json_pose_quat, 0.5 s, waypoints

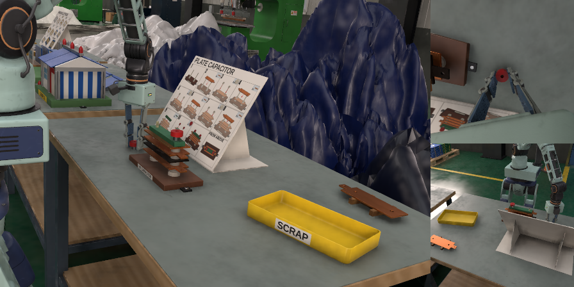R 451 366 24, 1 0 -100, -50 87 0, 28. Base. Camera -79 -934 457, 51 81 -29, 86 -51 9
{"arm": {"position": [0.451, 0.366, 0.024], "rotation": [0.006, -0.259, 0.966, 0.001], "gripper": 0.028}, "base": [0.000, 0.000, 0.000]}

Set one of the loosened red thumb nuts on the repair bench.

{"arm": {"position": [0.451, 0.366, 0.023], "rotation": [0.004, -0.258, 0.966, -0.001], "gripper": 0.047}}
